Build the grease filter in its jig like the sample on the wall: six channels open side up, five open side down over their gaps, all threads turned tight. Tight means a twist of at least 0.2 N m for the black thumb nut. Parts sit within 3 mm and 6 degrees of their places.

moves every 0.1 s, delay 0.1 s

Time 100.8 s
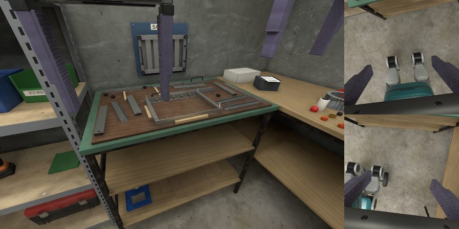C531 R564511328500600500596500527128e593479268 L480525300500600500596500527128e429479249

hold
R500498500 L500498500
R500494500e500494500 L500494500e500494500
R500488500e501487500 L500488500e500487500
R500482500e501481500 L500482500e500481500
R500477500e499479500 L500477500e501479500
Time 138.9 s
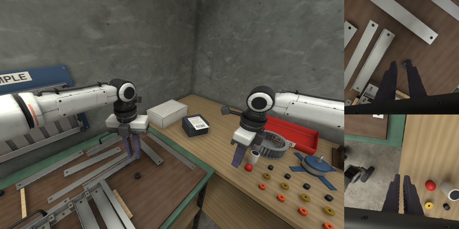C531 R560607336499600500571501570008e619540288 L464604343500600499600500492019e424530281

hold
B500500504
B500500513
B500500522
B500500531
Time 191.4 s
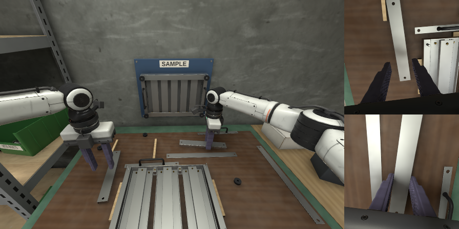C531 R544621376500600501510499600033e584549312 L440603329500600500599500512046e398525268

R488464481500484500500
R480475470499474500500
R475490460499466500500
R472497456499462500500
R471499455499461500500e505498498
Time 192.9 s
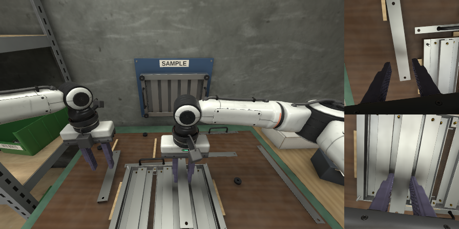C531 R508608320500600500400500498033e583543313 L440602330500600500599500512046e398525268

R500500500500500500500
hold
R500501500
R500511500
R501521500500499500500
R501521500
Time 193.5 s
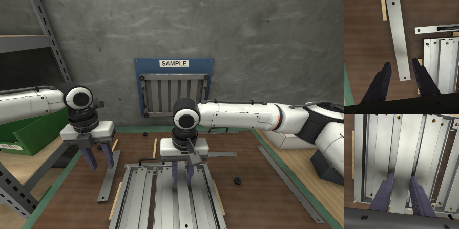C531 R508612320500600500400500497033e583546312 L440602330500600500599500512046e398525268

R500516500
R500513500
R500512500
R500509500
R500505500
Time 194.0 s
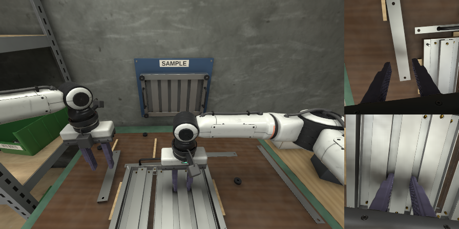C531 R508620320500600500400500497033e583549312 L440602330500600500599500512046e398525268

R500502500
hold
hold
R500500500500500500510 L500509501
R500500500500500500506 L500519502
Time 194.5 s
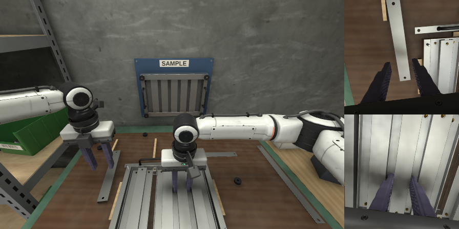C531 R508620320500600500400500497033e583550312 L440604330500600500599500512046e398526268

L499532503500500501500
L499539504
L499534503e503515505
L500524502e502510503
L500514501e501504501
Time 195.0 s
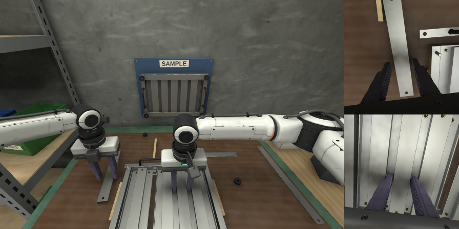C531 R508621320500600500400500497039e583550312 L440621331499600500599501512046e400535271

R500498500 L500509500500500500460e500504500
R501489500500501500500 L500503500500500500460e499502499
R503478500500503500500 L500500500500500500460
R511468499500510500500
R521465498500518500500 L500499500500500500490
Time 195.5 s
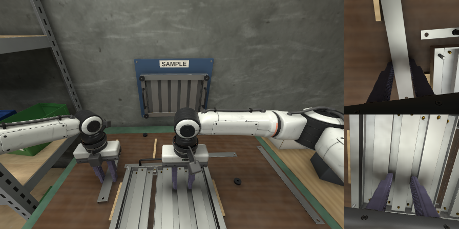C531 R510614320500600500400500501039e584548312 L440623331500600500599501512034e400536271

R532476498500528500500 L500500500500500500490
R541490498500536500500 L500500500500500500490
R545497498499539500500
R545499497499540500500e539496475
R542499497500538500500
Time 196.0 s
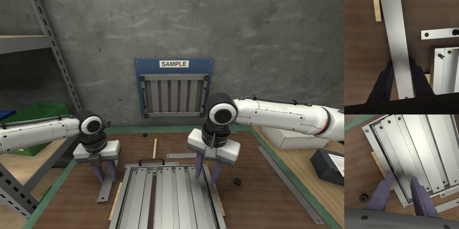C531 R530606319499600500419499558039e601544304 L439623331500600500599500512034e400536271

R538499498500535500500
R529499498499526499500
R518500499499516499500
R508500500500507499500
R503500500500502500500
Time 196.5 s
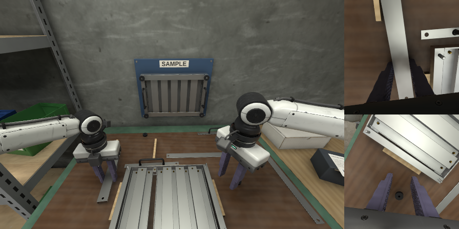C531 R545605318499600500456499590039e616543292 L440623331500600500599500512034e400536271

hold
hold
R505500500500505499500 L501488500
R513499499500512499500 L504475498
R526498498500523500500 L513466492
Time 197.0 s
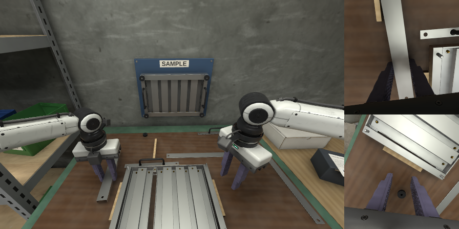C531 R548605318500600500465500594039e618543289 L440618331500600500599500511034e400533270

R537499498500532500500 L526465485500501500500e503478498
R543499498500537500500 L539476478500503500500e509480502
R544498497500540500500 L549492473500503500500
R545498497500541500500 L552500471500503500500
R546498498500540499500 L553500470500503499500
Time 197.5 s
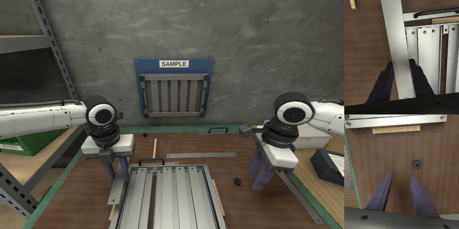C531 R571604316500600500534500594039e630542269 L462608319499600501600501507034e405525272

R546498498500540499500 L552499471499503499500
R545498498500540499500 L547500474499503499500e526494511
R545499498499540500500 L535500481
R545498497500540500500e507500471 L521500487
R543498497500539499500e505502475 L510500494500501499500
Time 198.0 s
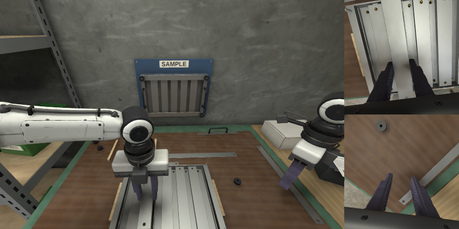C531 R596603315500600500590500544039e635541251 L483608306500600500600500504034e416523277

R539498498500535499500e503502480
R529499499500526499500
R518499499500516500500
R508500499500507500500
R503500500500502499500
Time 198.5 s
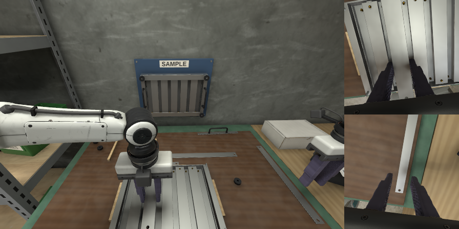C531 R609602314500600500600500503039e636541244 L484608306500600500600500503034e417523277

hold
hold
L500511500
L500521500500500501500
L500522500
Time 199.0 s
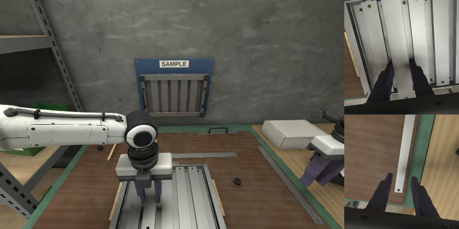C531 R610602314501600500600499503039e636541244 L484613306500600500600500503034e417526278

L500517501
L500514500
L499511500
L500508500
L500505500
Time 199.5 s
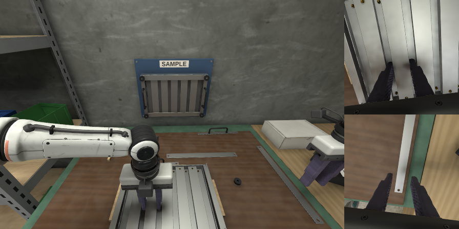C531 R610602314501600500600499503039e636541244 L484620306499600500600501503034e418529279

hold
hold
hold
R500506501 L500500500500500500510
R500513502 L500500500500500500506
R500524503500500501500
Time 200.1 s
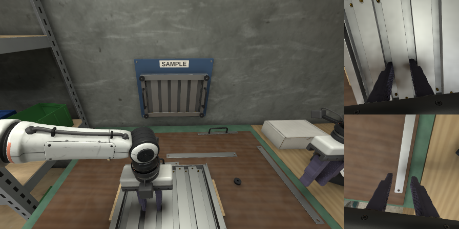C531 R610603314501600500600499503039e636541244 L484621306499600500600501503034e418530279

R501533504
R501533504
R500528503
R500521502501501500500
R500515501 L500498500
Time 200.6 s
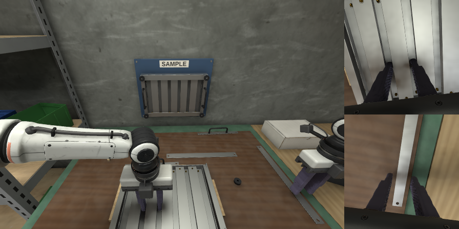C531 R610620316500600500600500503039e636541247 L484621306499600500600501503040e418530279

R500509500 L500488501500501500500
R500505500500500500460 L499476503500503500500
L496466511500511500500e498484496
L493464520500521500500e498485496
L489475531500531500500e500496499
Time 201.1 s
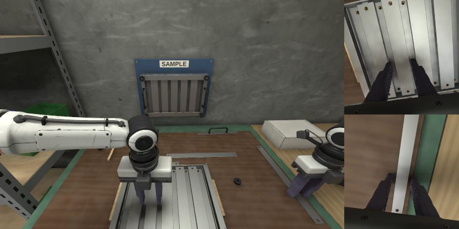C531 R610624316500600500600500502039e636541247 L483612308500600500600500495040e417526278

L486488538500538500500e504507503
L485495541500542500500e507511505
L485496541500543500500e511510506
L486496540501541500500
L487496537501538500500
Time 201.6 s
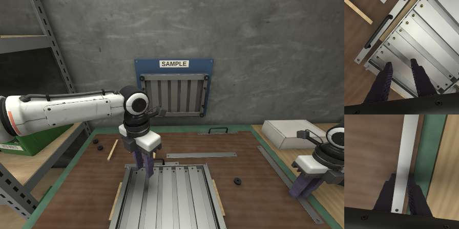C531 R610623316500600500600500502025e636541247 L475603330501600499568499426040e421529280

L490497528501529501500
L494499518501519501500
L498500509501509500500
hold
L500500500
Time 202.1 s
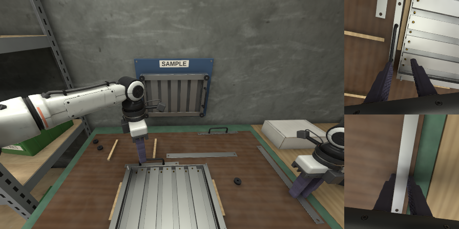C531 R610623316500600500600500502025e636541247 L471602341501600500535499406040e426532281

hold
R500498500
R499488500500499500500
R495475499500498500500
R483466496500492500500
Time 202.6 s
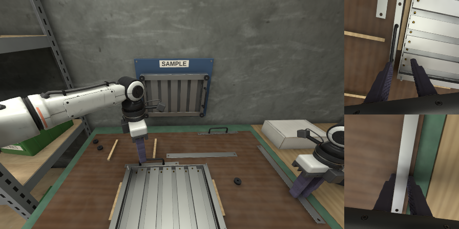C531 R610620316500600500600500503025e636540246 L471602341500600500535500406040e426532281

R469465493500485500500
R453478489500478500500
R443492486500473500500
R439499485500470500500
R437500485499470501500
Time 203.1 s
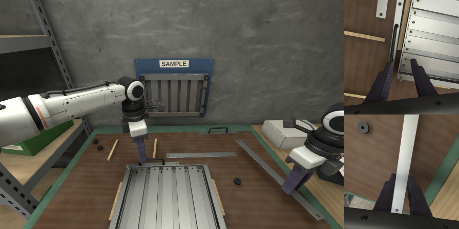C531 R587608311501600500592499540025e635541255 L471602341500600500535500406040e426532281

R437500484499470501500
R438500484500470501500e481504550
R438500485500470501500e474501554 Le500499500
R437499485500471501500e466500558
R437499485500471501500e455500559
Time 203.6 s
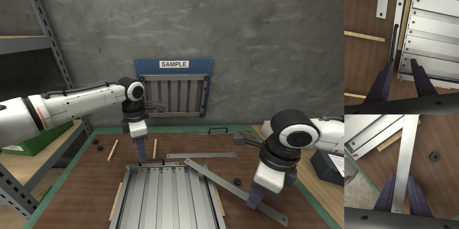C531 R556609303501600500560499580025e626543277 L471602341500600500535500406040e426532281

R438499485499470501500
R440499485499471501500
R444500486500474501500
R457500490500480501500
R473500494500487502500
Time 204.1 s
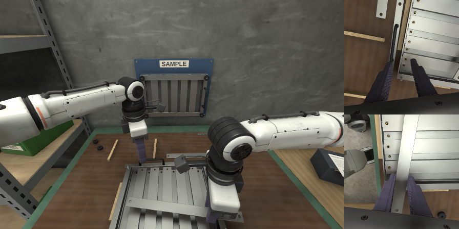C531 R523608295501600500509500600025e596543307 L471602341500600500535500406040e426532281

R488500497500494502500
R497500499
hold
hold
R500501493
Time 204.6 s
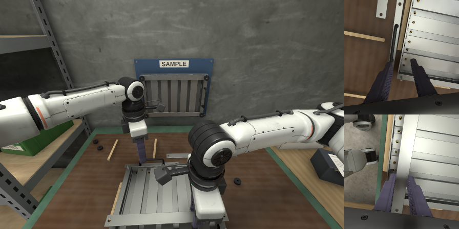C531 R516608293500600500497500600025e589544310 L471602341500600500535500406040e426532281

R500502487
R500503486
R500504489e495499501
R500506494499500500500
R500508498 L500500500
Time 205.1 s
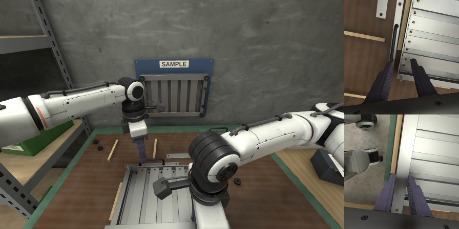C531 R516610288500600500497500600025e587545311 L471602341500600500535500406040e426532281

R500510500
R500510500
R500509500
R500509500
R500507500
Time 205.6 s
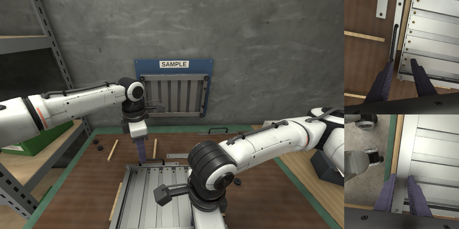C531 R516615287500600500497500600025e587547311 L471602341500600500535500406040e426532281

R500504500
hold
hold
hold
R500500500500501500510 L496495505
R500500500500501500509 L490489511
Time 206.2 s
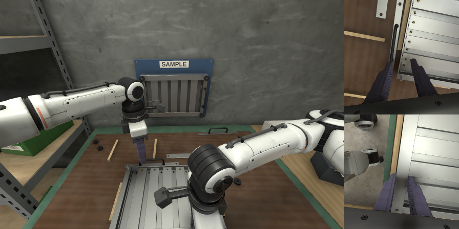C531 R516617287500600500497500600025e587549311 L471602341500600500535500406040e426532281

L483481518
L479476523
L482479520
L488487513
L494493507
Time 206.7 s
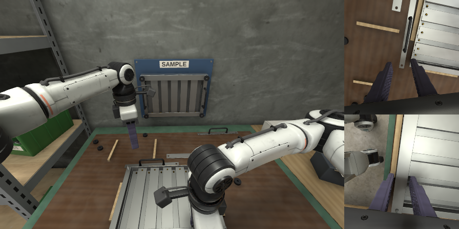C531 R516617287500600500498500600034e587549311 L462592351501600500535499406040e433530282

R500498501
R504485507
R509472516
R516474529
R522482541500500500504
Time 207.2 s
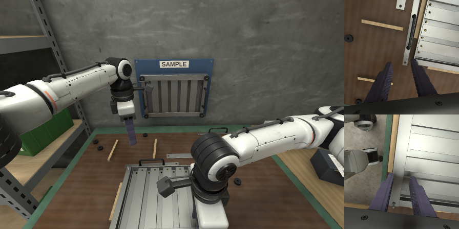C531 R519609293500600500498500600034e594544308 L461591352500600500535500406040e434529282

R526490549
R528495552
R529498552
R528498553
R528498553e509497494
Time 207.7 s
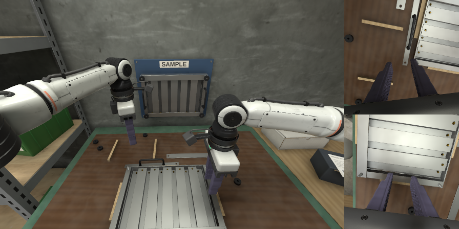C531 R532605317499600499498501600038e605543301 L461591352500600500535500406040e434529282

R528498553e504497497
R528498553e500498500
R528498553e496499502
R527498551502500499500e492499506
R524498547e490498507
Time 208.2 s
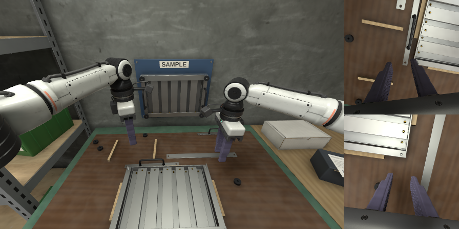C531 R549603348499600499498501600038e606542300 L461591352500600500535500406040e434530282

R518498535
R511499522 L500500500
R504500511
R500500503
hold
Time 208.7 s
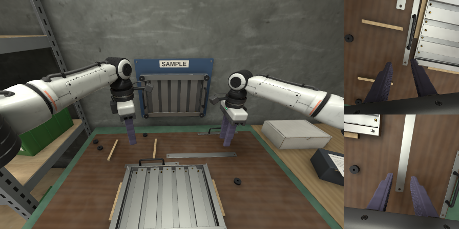C531 R557602362500600500498500600038e603541303 L461591352500600500535500406040e434529282

hold
R499506500
R497513501
R495524501
R494533501
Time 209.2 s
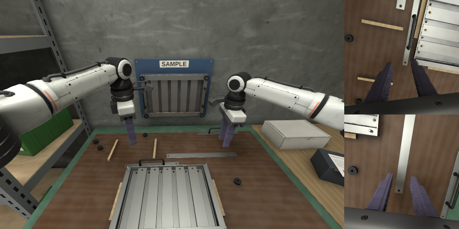C531 R556605362500600500498500600038e602542303 L461591352500600500535500406040e434529282

R495534500
R496529500
R497521500
R499515500
R500510500
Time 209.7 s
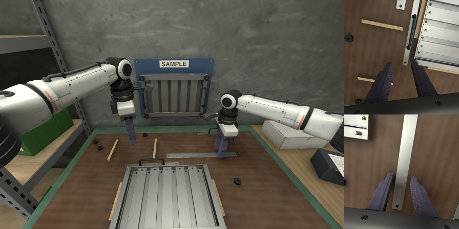C531 R553621362500600500498500600038e601548304 L461591352500600500535500406040e434529282

R500506500
hold
hold
R500500500500500500462
hold
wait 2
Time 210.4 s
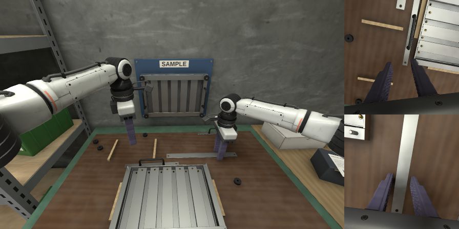C531 R553624362500600500498500600038e601549304 L461591352500600500535500406040e434529282

hold
hold
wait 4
R499487500e500492501
R495473498e500488501
R482464493e496487503
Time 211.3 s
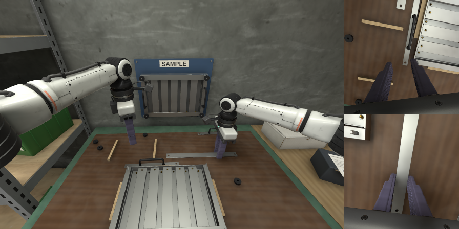C531 R553622362500600500498500600025e601548304 L461591352500600500535500406040e434529282

R468465487e490486507
R453478481
R444492477499499500500
R441498476
R445499477
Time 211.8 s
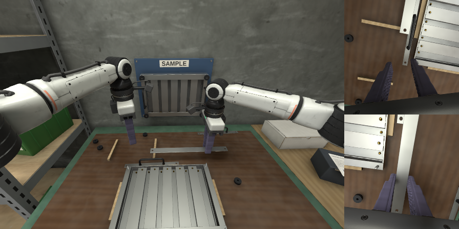C531 R530608353501600500497500600025e589543310 L461590352500600500535500406040e434529282

R458499482e476498509
R474500489
R488500495 L500500500
hold
hold
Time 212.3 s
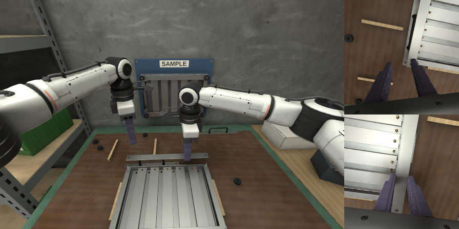C531 R514608346501600500497500600025e581543313 L461591352500600500535500406040e434529282

R500500500500500501500
hold
R500500499
R500501494
R500503488
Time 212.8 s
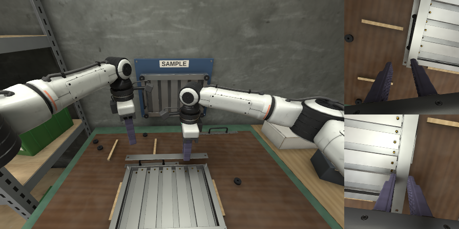C531 R514608346500600500497500600025e582543313 L461591352500600500535500406040e434529282

R501504486
R501504487
R500506492
R500507497
R500509500
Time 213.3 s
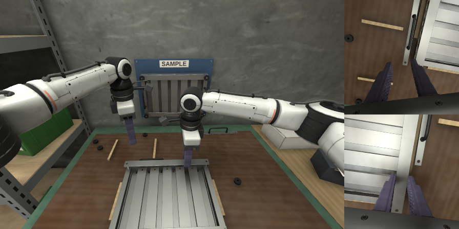C531 R514611340500600500497500600025e584545312 L461591352500600500535500406040e434529282

R500510500
R500510500
R500509500
R500507500
R500505500
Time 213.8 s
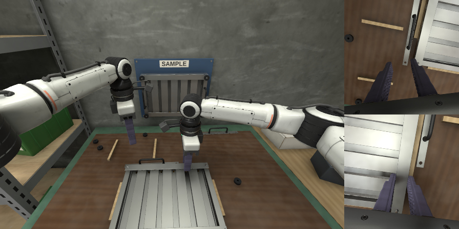C531 R514616340500600500497500600025e584547312 L461591352500600500535500406040e434529282

hold
hold
hold
R499500500500500500510 L508510496500509500480
R499500500500500500509 L515520492500518500500e495505501
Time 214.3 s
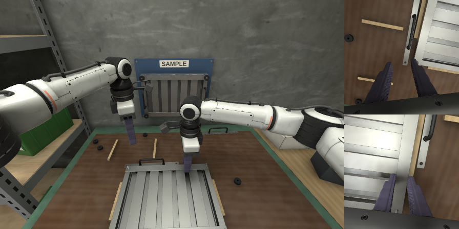C531 R514617340500600500497500600025e584547312 L463592352500600500530500405040e433530282

R500500500 L518524490500521500500
L517522491500519500500
L510513495500512500500
L503504498
hold
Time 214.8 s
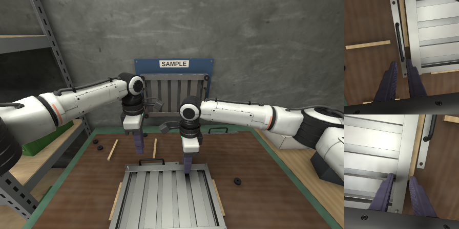C531 R514617340500600500497500600034e584548312 L469601348500600500504500400020e432533283

R501498500 L500500500
R508485501
R517472502500502500500
R533473503500503500500e526486490
R547481504500504500500e536489484
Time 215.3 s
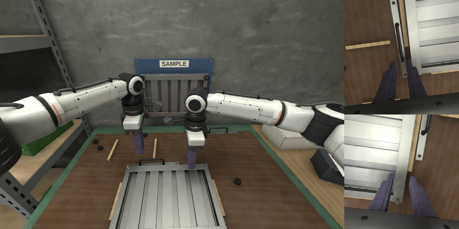C531 R519609340500600500499500600034e587545311 L469601348500600500504500400020e432533283

R556490505500505500500e541494478
R559496506499505500500
R560497506499505500500
R560498505500506499500
R560498506500506499500
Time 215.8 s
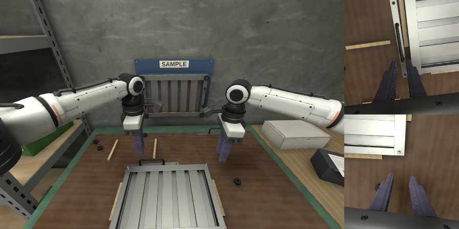C531 R554605343499600500510500600034e612543295 L469601348500600500504500400020e432533283

R560498506500505499500
R560498506500505499500
R560498506500506499500
R561498506500506500500
R560498505500505500500
